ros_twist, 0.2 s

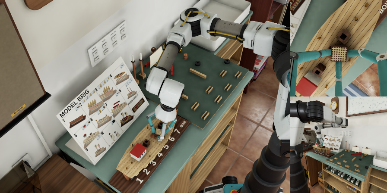R 492 -79 949, 19 -2 -98, -86 48 -17, 29, tips 0 -24 198, 19 15 198, -12 7 196. Base. Camera 458 686 2112, 7 -64 -76, -100 -4 -6

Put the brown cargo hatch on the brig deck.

twist: {linear: {x: 0.000, y: -0.001, z: 0.015}, angular: {x: 0.00, y: 0.00, z: 0.00}}
gripper: {position: 0.014}
thumb: {thumb_x: 0.000, thumb_y: -0.019, thumb_z: 0.008}
index: {index_x: 0.027, index_y: -0.001, index_z: 0.007}
middle: {middle_x: -0.042, middle_y: 0.026, middle_z: 0.015}
cmd_vel: {linear: {x: 0.000, y: 0.000}, angular: {z: 0.00}}
